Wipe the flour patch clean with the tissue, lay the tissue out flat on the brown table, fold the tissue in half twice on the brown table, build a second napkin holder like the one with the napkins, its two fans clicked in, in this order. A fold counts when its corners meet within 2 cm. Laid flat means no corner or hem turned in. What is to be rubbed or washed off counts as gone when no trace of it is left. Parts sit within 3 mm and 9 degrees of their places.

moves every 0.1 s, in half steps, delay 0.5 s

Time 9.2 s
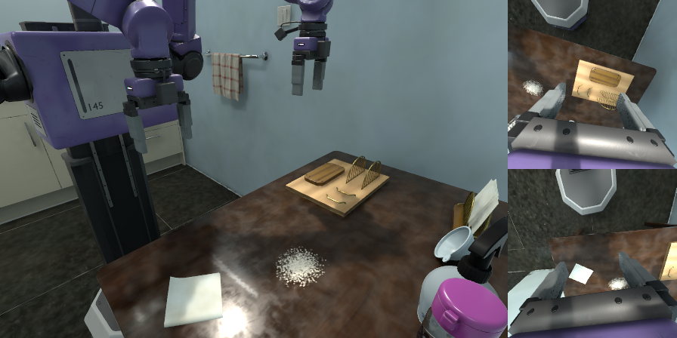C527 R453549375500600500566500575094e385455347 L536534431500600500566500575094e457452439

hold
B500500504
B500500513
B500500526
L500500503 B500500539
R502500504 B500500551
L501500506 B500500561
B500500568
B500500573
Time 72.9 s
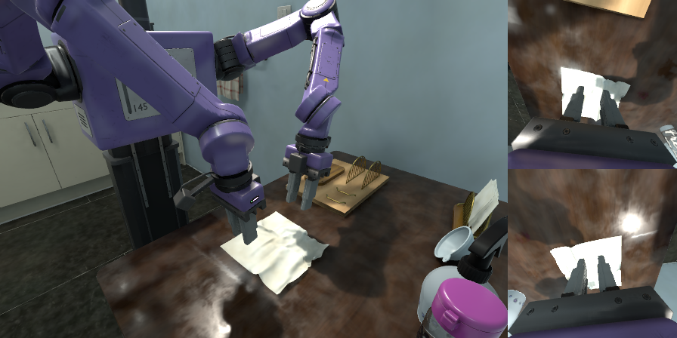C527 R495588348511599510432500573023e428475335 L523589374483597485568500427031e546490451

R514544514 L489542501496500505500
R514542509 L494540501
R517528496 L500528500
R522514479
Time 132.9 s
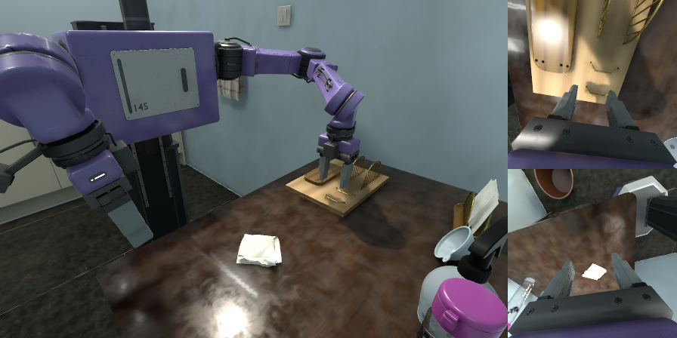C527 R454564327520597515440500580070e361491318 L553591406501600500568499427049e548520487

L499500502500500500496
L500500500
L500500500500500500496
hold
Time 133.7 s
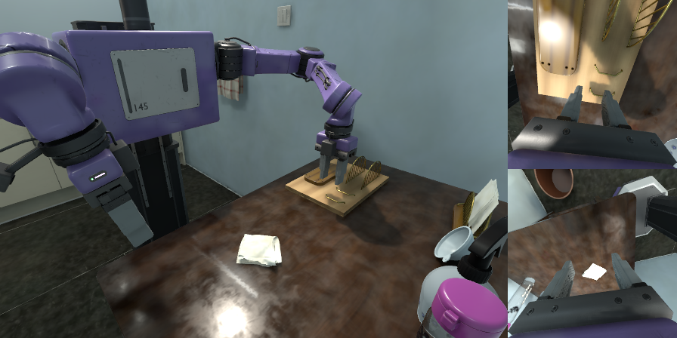C527 R454564327520597515440500580070e361491318 L553590407500600500568500427033e547520489

L500498500500500500496
hold
L500500500500500500496
hold
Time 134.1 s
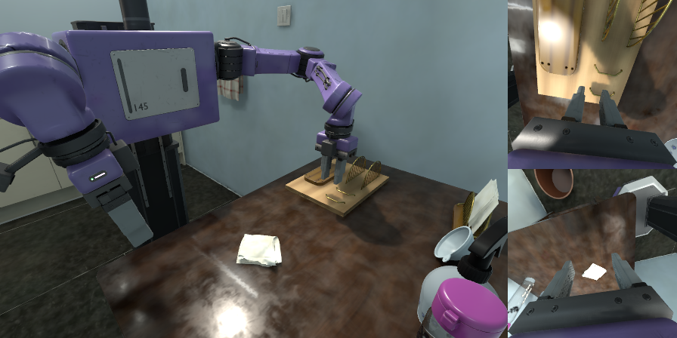C527 R454564327520597514440500580070e361491318 L553591407500600500568500427025e547520489

L500500500500500500496
hold
L500500500500500500496
hold
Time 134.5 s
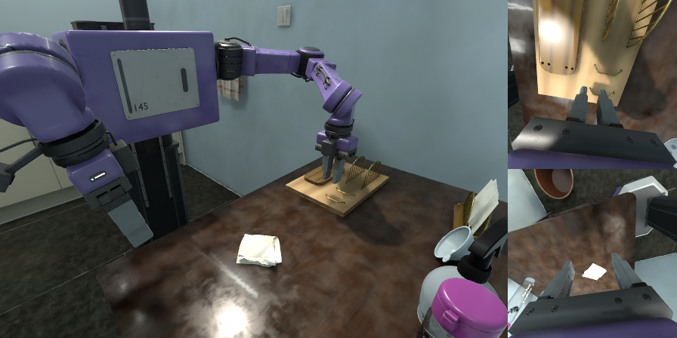C527 R454564327520597515440500580070e361491318 L553590407500600500568500427017e547520489

L500500500500500500497
hold
L500500500500500500497
L500500497500500500512
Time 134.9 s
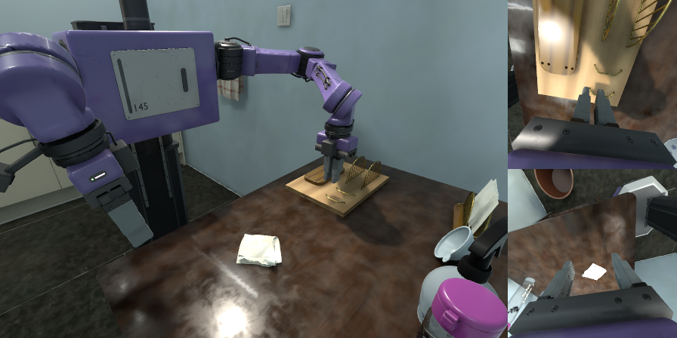C527 R454564327520597515440500580070e361491318 L553590407500600500568500427008e547520489

L502504494
L506508487500500500534
L508512481
L510514475500500500524
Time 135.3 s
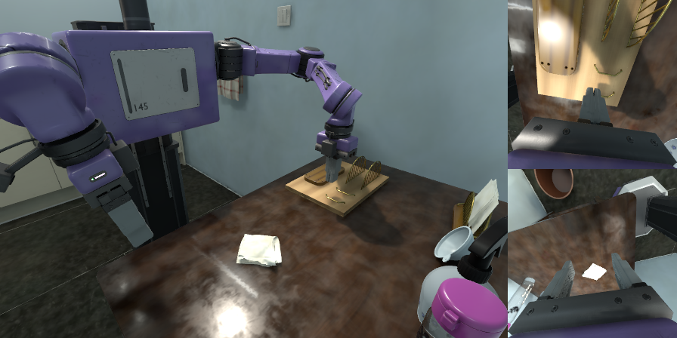C527 R454564327520597515440500580070e361491318 L553590407500600500568500427000e547520489

L510514475
L509514476500500500510
L507512482
L505508488
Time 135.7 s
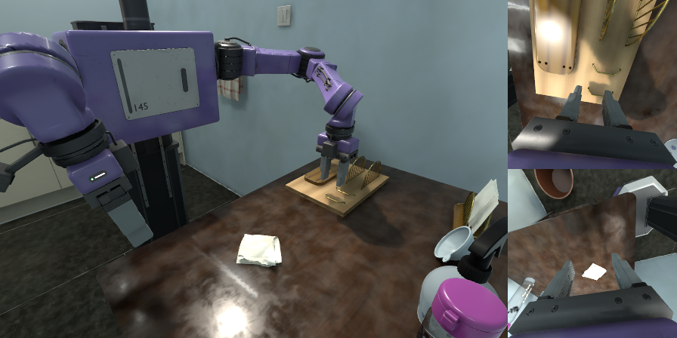C527 R454564327520597514440500580070e361491318 L554591406500600500568500427039e547520488

hold
L501500498
hold
hold
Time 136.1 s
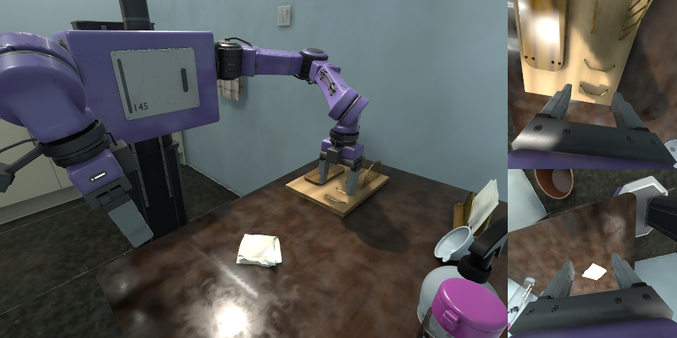C527 R454564327520597514440500580070e361491318 L555594401500600500568500427073e549521484

L499516502497502500500
L496532502
L496542502
L497538500
L499524502
L499512502
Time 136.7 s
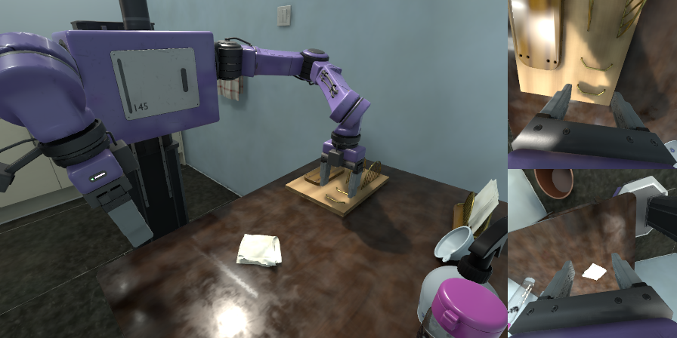C527 R454564327520597515440500580070e361491318 L556594400500600500568500427073e549521482

hold
L500500500500500500495
hold
L500500500500500500495
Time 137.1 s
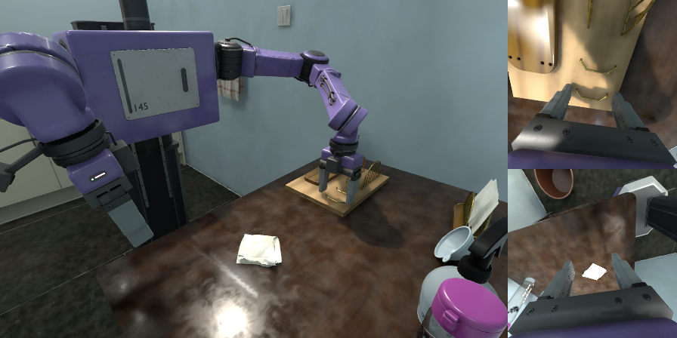C527 R454564327520597515440500580070e361491318 L555600401500600499568499426073e549523482

hold
L500500500500500500495
hold
L500500500500500500495
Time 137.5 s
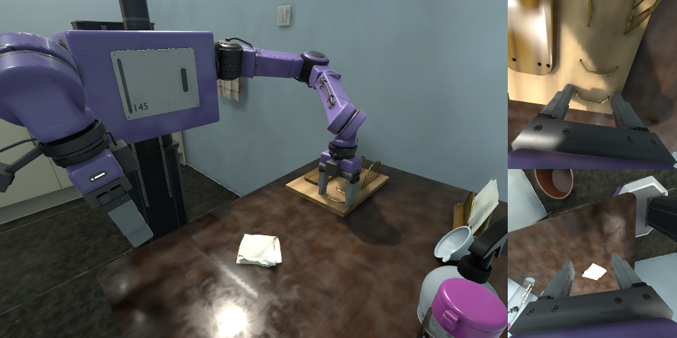C527 R454564327520597515440500580070e361491318 L555602401500600499568499426068e549523481

hold
hold
hold
L500490500
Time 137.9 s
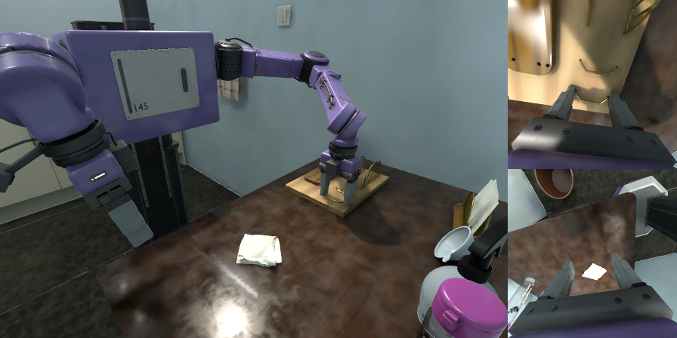C527 R454564327520597515440500580070e361491318 L555602401500600499568499426061e549523481

L500478500502500501500
L500466500
L499458504
L490450525
L481448552
L468458583
L462474603
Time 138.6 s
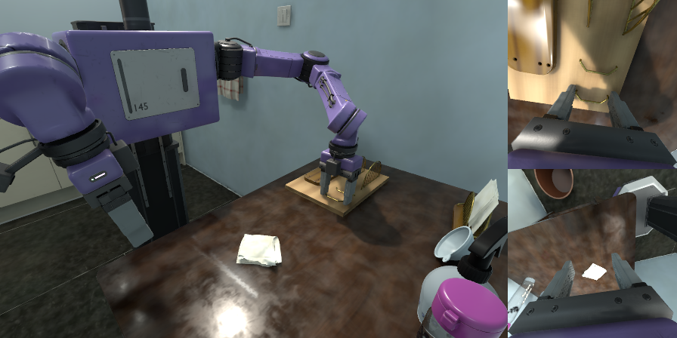C527 R454564327520597515440500580070e361491318 L555600401500600499568500426061e549523482

L458488608
L461500598
L474518567503498500500
L486532535
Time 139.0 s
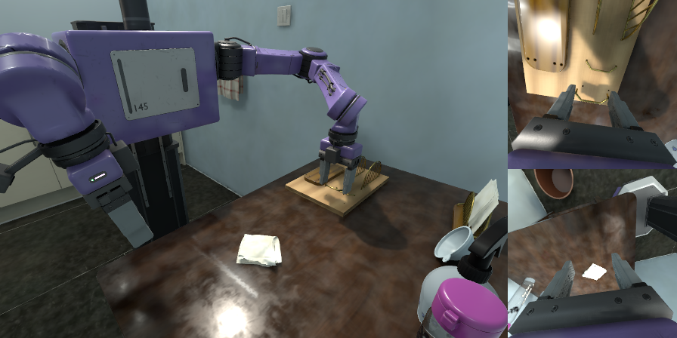C527 R454564327520597515440500580070e361491318 L554592404500600500567500426061e548520486

L495530512
hold
hold
hold
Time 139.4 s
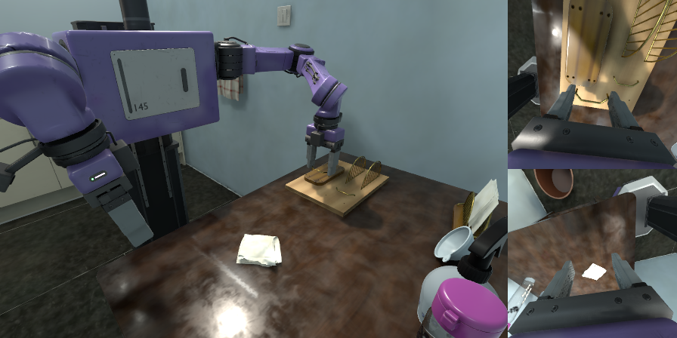C527 R454564327520597515440500580070e361491318 L547589422500600499568500426061e540518504

hold
L500500500
L500504500500502500500
L500510500
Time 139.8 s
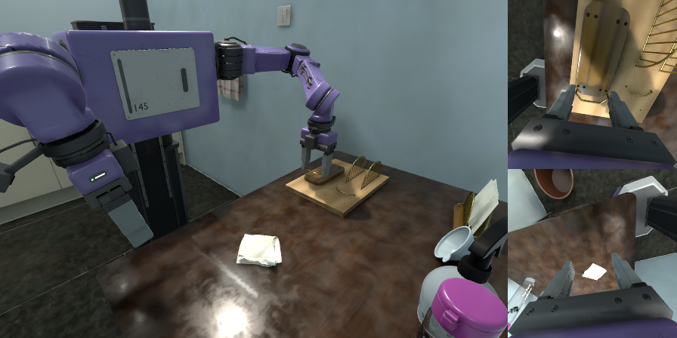C527 R454564327520597515440500580070e361491318 L546594426500600501568501427061e538518507

L500512500
L500514500
L500514500
L500514500
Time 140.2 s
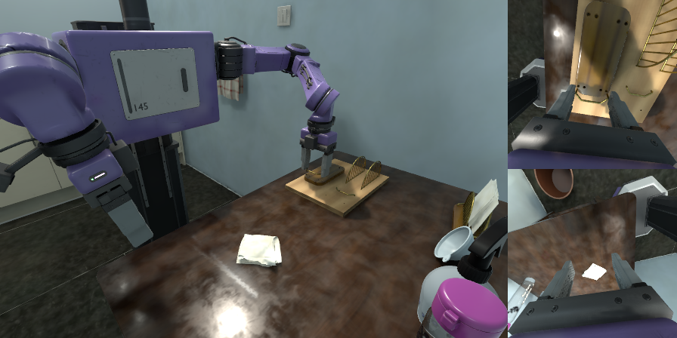C527 R454564327520597515440500580070e361491318 L546594426500600501568500427061e538518507

L500514500
L500512500500500500511
L499508502
hold
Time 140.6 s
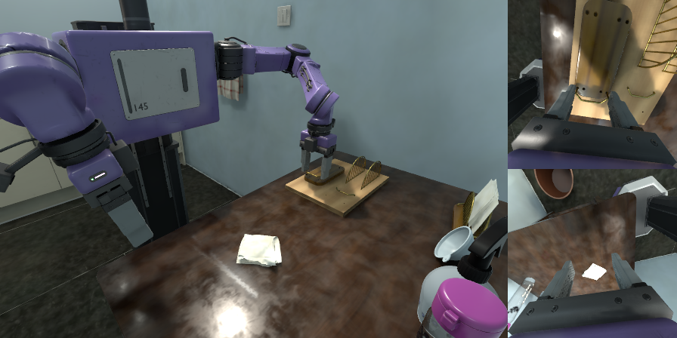C527 R454564327520597515440500580070e361491318 L546596426500600501567500426061e538518506

hold
L500500500
hold
hold
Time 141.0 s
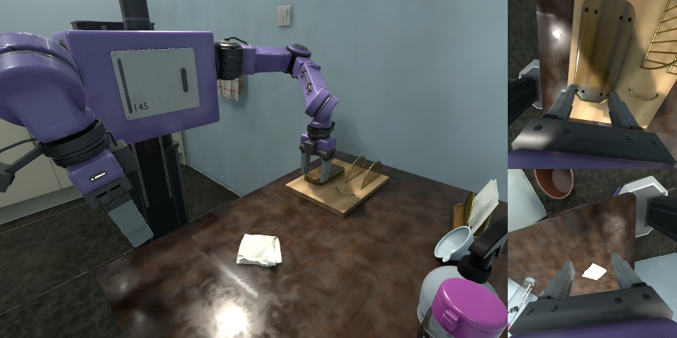C527 R454564327520597515440500580070e361491318 L546598426500600501567500426071e539518506

L501476498
L505456494
L530454476
L557468453
L582486435499500502500e536508437
L589494426e538512428
L579500435
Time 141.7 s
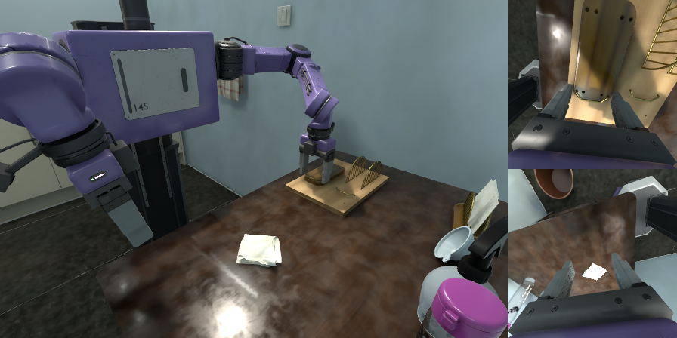C527 R454564327520597515440500580070e361491318 L546598426500600501567501426072e539518506

L560500449498498499500
L537500471
hold
hold
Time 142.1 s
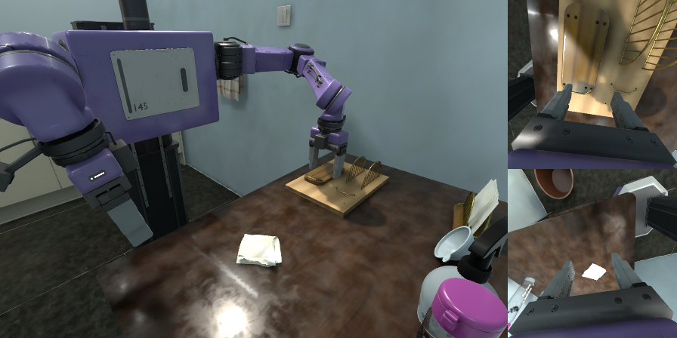C527 R454564327520597514440500580070e361492318 L554591420500600500567500426072e542518500

hold
hold
L499518502
L497534503500502500500
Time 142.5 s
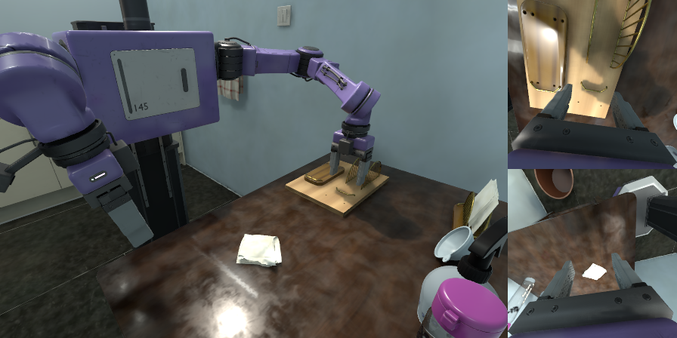C527 R454564327520597514440500580070e361491318 L565591410499600500568500427072e547520490

L497546503
L499544502
L499538502
L497532500501500498500
L500520500
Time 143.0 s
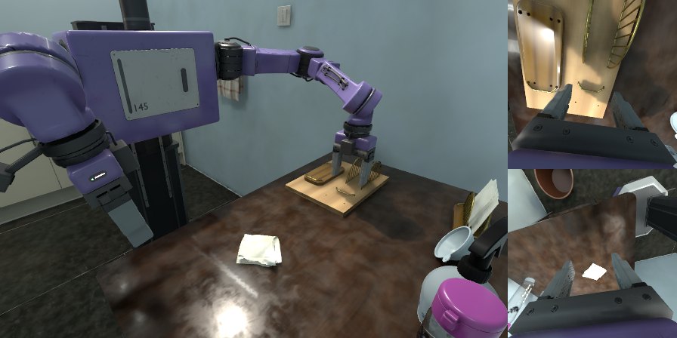C527 R454564327520597515440500580070e361491318 L566592410500600500568500427072e547520490

L498510499
hold
L500500500500500500495
hold
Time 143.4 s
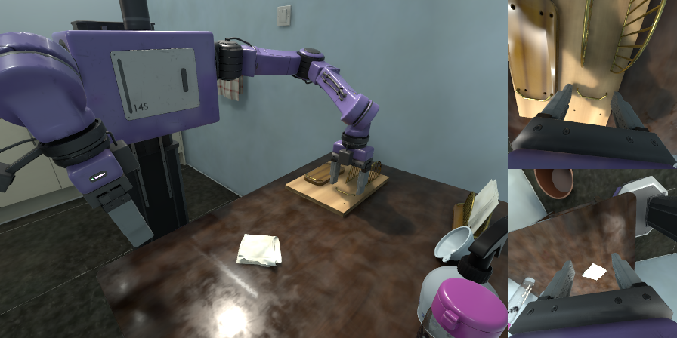C527 R454564327520597515440500580070e361491318 L566599410500600500567500426072e547521489

L500500500500500500495
hold
L500500500500500500495
hold
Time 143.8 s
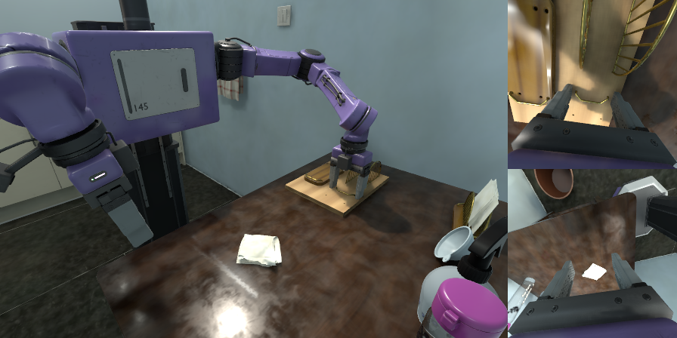C527 R454564327520597515440500580070e361491318 L565602410500600500567500426072e547522488

L500500500500500500495
hold
hold
L500490500
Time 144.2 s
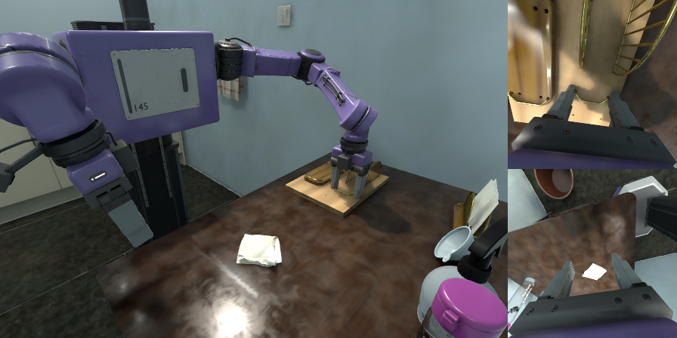C527 R454564327520597515440500580070e361491318 L565602410500600500567500426062e547522488

L499478502
L499464502499500502500
L497454503499498502500
L491450511499482502500
L481452523500464500500
L470464537500442500500
L462478546500428500500
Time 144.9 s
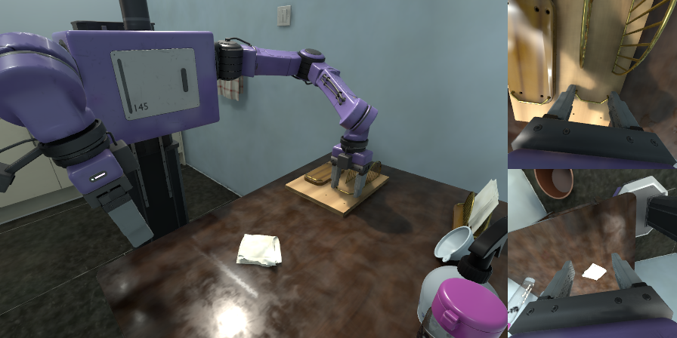C527 R454564327520597515440500580070e361491318 L565601410500600500567500426061e547522488

L458490551502420501500
L458494551502418501500
L458496551500416503500
L459494549499416502500
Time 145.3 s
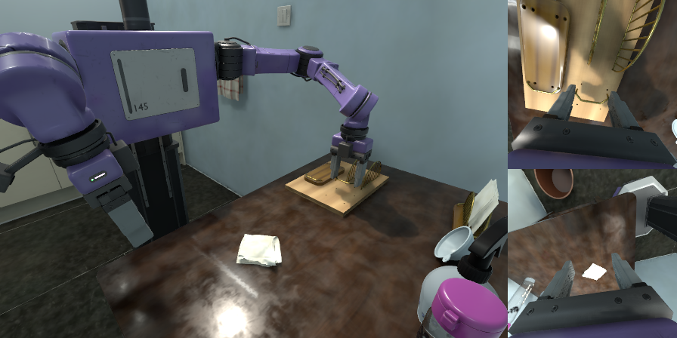C527 R454564327520597515440500580070e361491318 L564593412500600499574500433061e546519492

L468494549500416500500
L479496548502418501500
L493498541502418501500
L503500534502418501500
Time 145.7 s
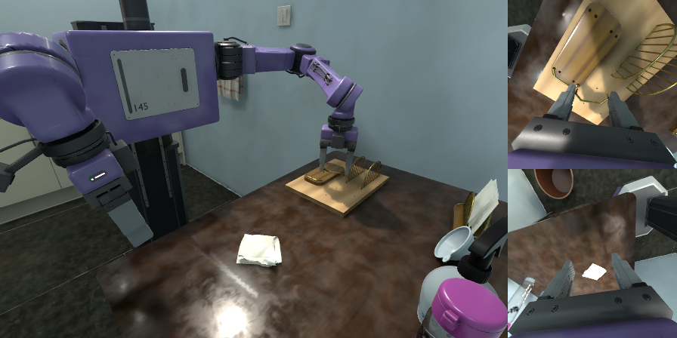C527 R454564327520597515440500580070e361491318 L557590420500600500596500472061e542518501

L511500527500416500500
L517498524500416500500e489494517
L521498522500416500500e491494514
L523500522500418500500e493494512
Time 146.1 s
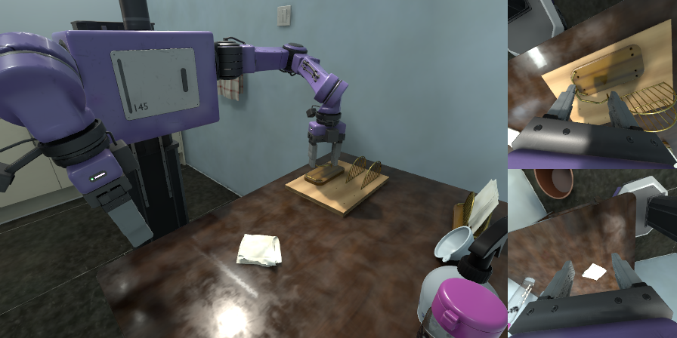C527 R454564327520597515440500580070e361491318 L551588429501600499598500522061e536517510

L526500522500418500500e491496511
L528500523500418500500e490498510
L528500523500418500500e492498509
L528500523500416500500e492498509
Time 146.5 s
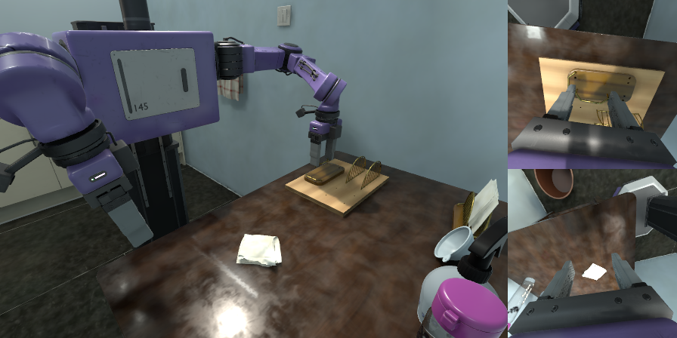C527 R454564327520597515440500580070e361491318 L553588434500600500575500567061e532517514

L528500523500416500500e491498508
L528500523500416500500e492498509
L528500523500418500500e494498508
L526500522500418500500e494496508
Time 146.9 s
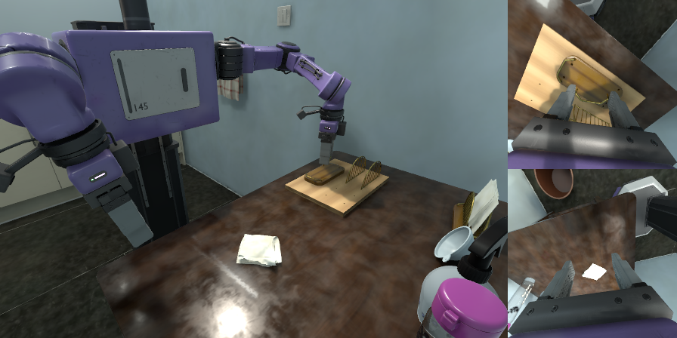C527 R454564327520597515440500580070e361491318 L557588438500600500533500594061e531516516

L523502519500422500500e493496505
L520508517500432500500e497498503
L513524513500454500500e500500500
L508536509
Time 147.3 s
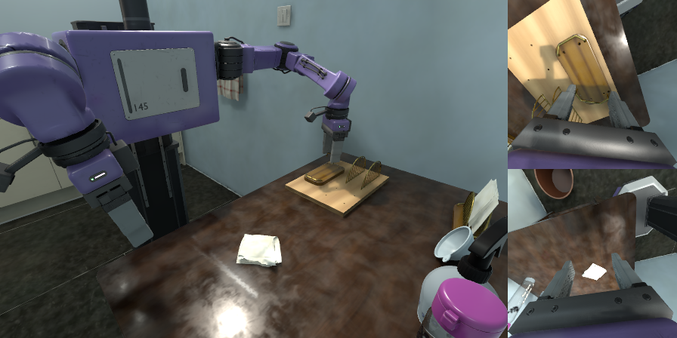C527 R454564327520597515440500580070e361491318 L562588442500600500483500599061e529516517

L503530503
L502516501
hold
hold
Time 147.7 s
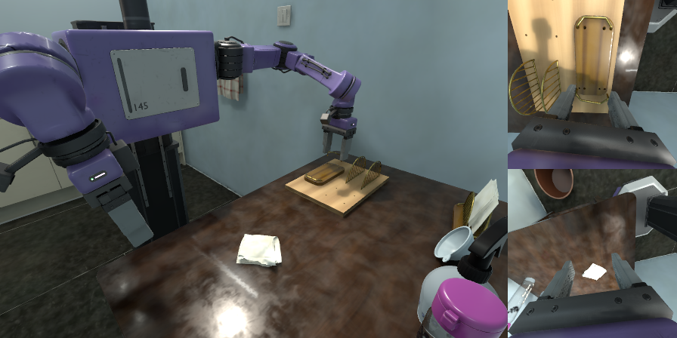C527 R454564327520597515440500580070e361491318 L566589445500600500440500580061e528515518

L500500500
hold
L503504500500498500500
L503508500
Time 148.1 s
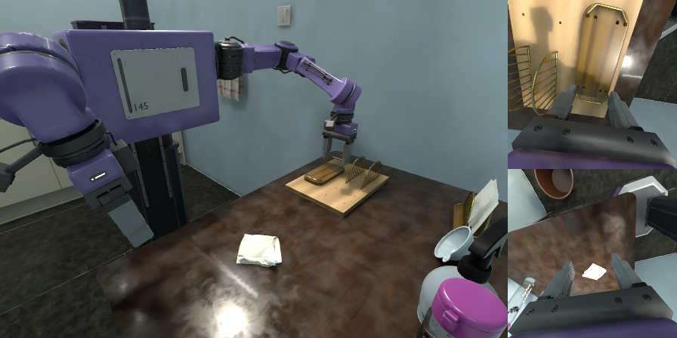C527 R454564327520597515440500580070e361491318 L567594446500600500432500574061e529516517

L502512501
L502514501
L500514500
L500512500
L500512500
L500512500500500500511
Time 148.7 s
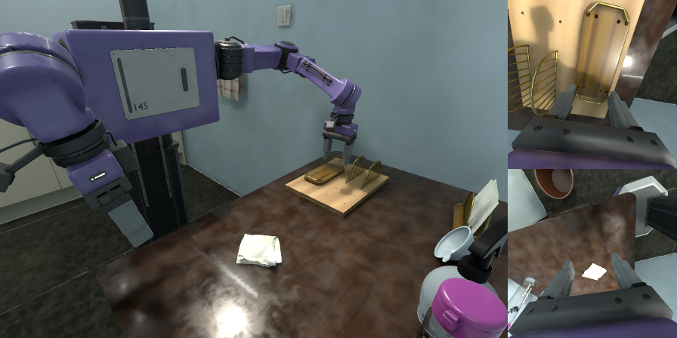C527 R454564327520597515440500580070e361491318 L568595446500600500432500573061e529516517

hold
hold
hold
hold
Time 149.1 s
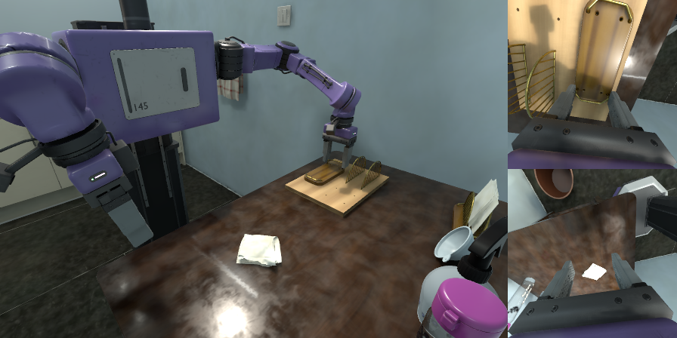C527 R454564327520597515440500580070e361491318 L568597446500600500432500573061e530516517

hold
L500472500500500500495
L501442498
L507410495500500500495
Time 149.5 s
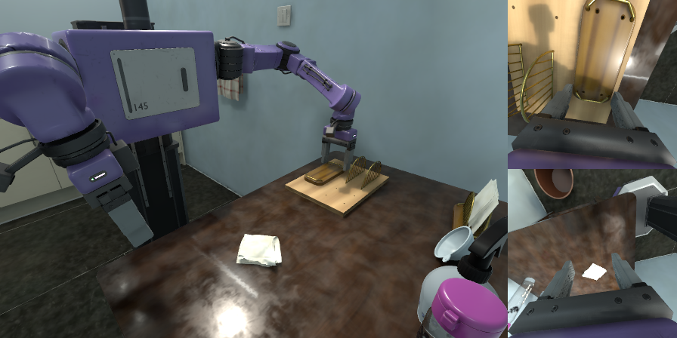C527 R454564327520597515440500580070e361491318 L568598446500600500432500573072e530516516

L513398485500500500500
L539412459500500500495
L560440436
L567466428500502500495
L558480436
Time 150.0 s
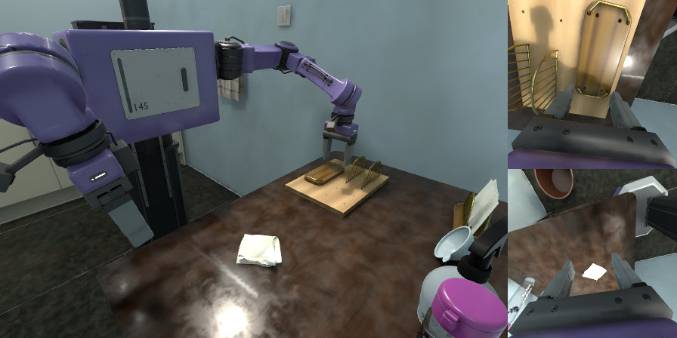C527 R454564327520597515440500580070e361491318 L568593446500600500432500573061e529516517

L535488461501500498495
hold
L504498495500500500495
hold
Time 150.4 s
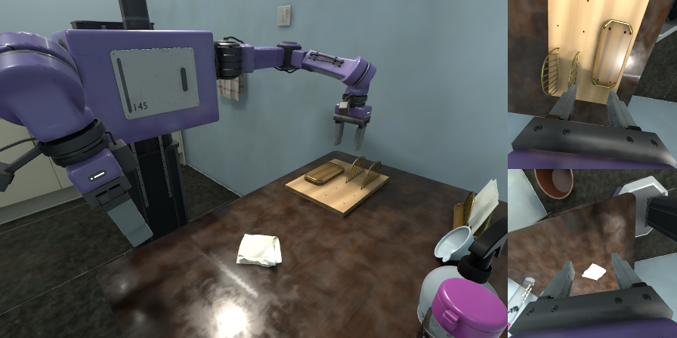C527 R454564327520597514440500580070e361491318 L575579439500600500432500573051e532516514

L500500500500500500495
L500500500
L500500500498500499495
hold
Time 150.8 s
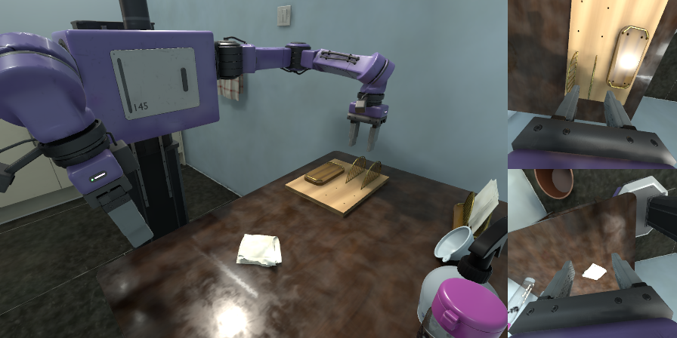C527 R454564327520597514440500580070e361491318 L581576432500600500432500573041e539516505

L499500502500500500495
hold
L500500500500500500495
hold
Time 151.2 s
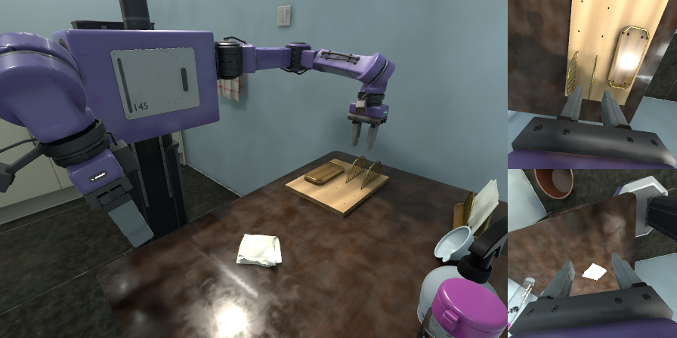C527 R454564327520597515440500580070e361491318 L581577432500600500432500573031e539516505

hold
L500520500
L502542501502502501500
L501558498
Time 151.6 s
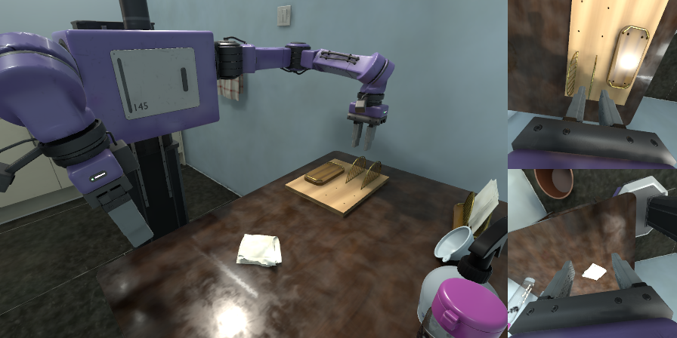C527 R454564327520597515440500580070e361491318 L581577432500600500432500573021e539516505

L501562498
L500558500
L500550500
L499532502
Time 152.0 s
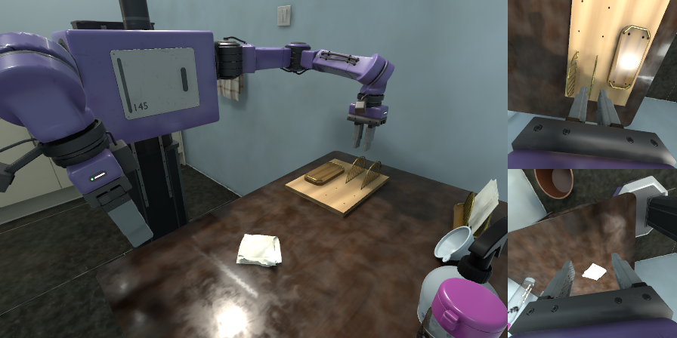C527 R454564327520597515440500580070e361491318 L581578432500600500432500574022e539516505

L500516500
hold
L500500500500500500478
hold
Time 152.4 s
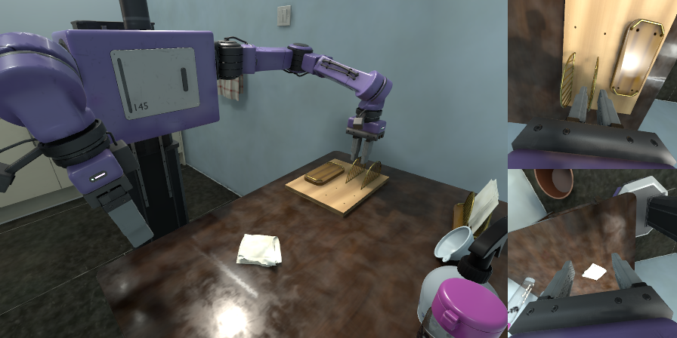C527 R454564327520597515440500580070e361491318 L581589432499600500433499574022e540517503

hold
hold
hold
hold
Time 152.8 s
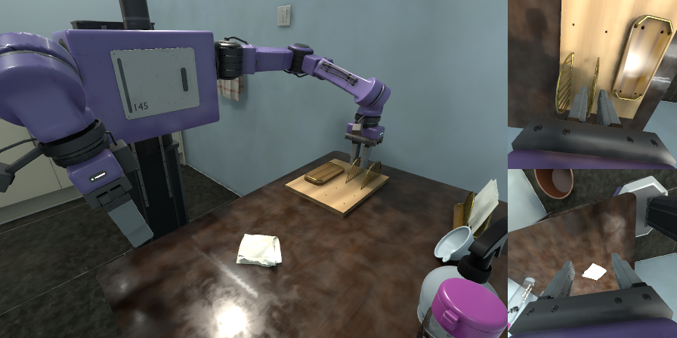C527 R454564327520597515440500580070e361491318 L581592432500600500433500574020e541518503

L500486500500500497500
L500470500
L500448500
L493436502
L464442509
L431458518
L403478527
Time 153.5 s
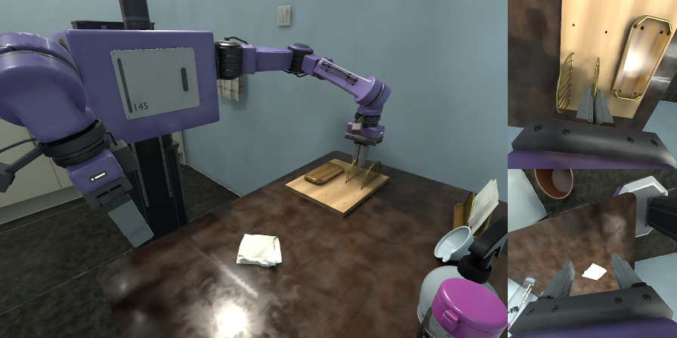C527 R454564327520597515440500580070e361491318 L581591432500600500433500574007e540518503

L391492529
Re500502500 L393502529e454492550
L404510525500498503500
L435524519
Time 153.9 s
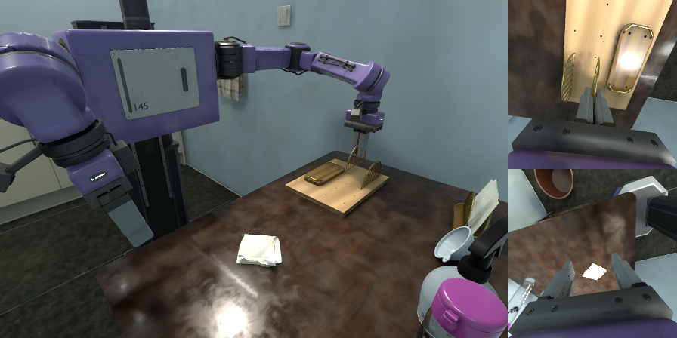C527 R454564327520597515440500580070e361491318 L578581433501600500433501574007e539516506

L464534509
L489530504
hold
L500504500
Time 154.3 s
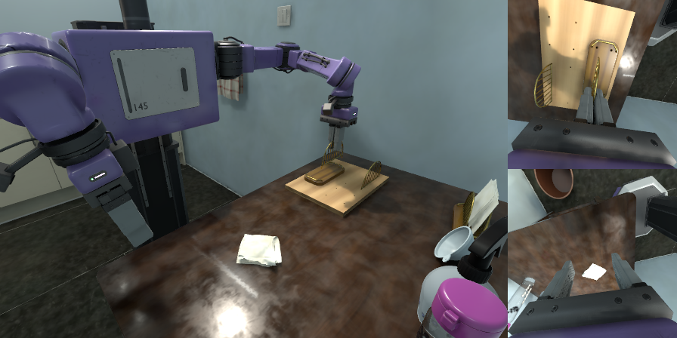C527 R454564327520597515440500580070e361491318 L560579438501600500433501574007e531516515

hold
hold
hold
hold
